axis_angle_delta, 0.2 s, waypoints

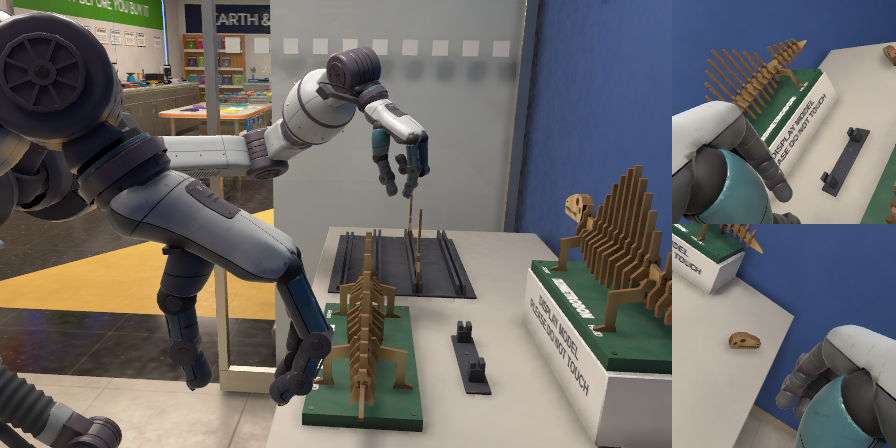R 652 -519 249, 0 -1 -100, 100 0 0, 50, tips 22 23 153, 30 93 155, 6 94 154. L 805 134 263, 6 -3 -100, -83 55 -6, 4, tips 21 -41 153, 24 -75 155, 9 -54 92. Base. Camera 754 -917 489, -6 96 -28, 100 7 1

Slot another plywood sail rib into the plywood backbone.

right position: 0.0 0.0 0.0; rotation: 0.93 0.20 -0.32 0.5; thumb: 0.0 -0.1 0.1; index: 0.0 0.0 0.0; middle: 0.0 0.0 0.1
left position: 2.8 7.2 -1.1; rotation: -0.02 0.00 1.00 24.4; gripper: 0.3; thumb: 0.0 -0.1 0.0; index: 0.0 0.0 0.0; middle: 0.0 0.0 0.0
base: 0.0 0.0 0.0
